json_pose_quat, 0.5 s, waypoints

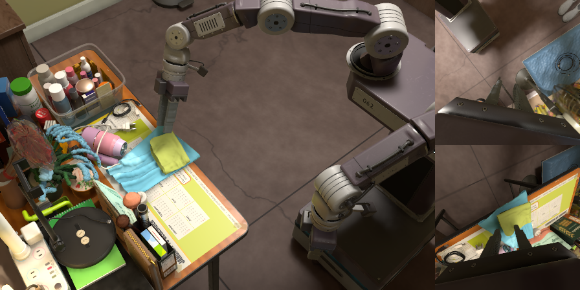R 568 -482 792, 47 22 -85, 16 93 33, 35. L 550 60 864, 0 0 -100, 77 64 0, 30. Camera 1012 257 1905, -38 -43 -82, -76 65 0
{"right": {"position": [0.568, -0.482, 0.792], "rotation": [0.227, 0.120, 0.955, 0.146], "gripper": 0.035}, "left": {"position": [0.550, 0.060, 0.864], "rotation": [0.000, 0.423, 0.906, 0.000], "gripper": 0.030}}

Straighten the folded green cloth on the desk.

{"right": {"position": [0.569, -0.494, 0.774], "rotation": [0.315, 0.165, 0.900, 0.251]}, "left": {"position": [0.550, 0.060, 0.863]}}
